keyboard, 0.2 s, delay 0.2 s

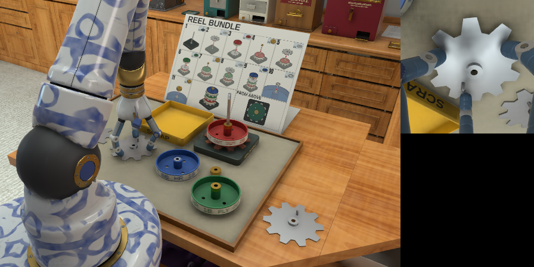R -166 545 827, -2 100 1, -96 -2 28, 76, tips 0 -36 146, 45 25 147, -46 24 147. Base. Camera 572, 0 53 85, 100 -1 0

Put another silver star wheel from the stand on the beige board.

> r2 z22 thumb 0 -16 1 index 12 7 0 middle -10 6 0
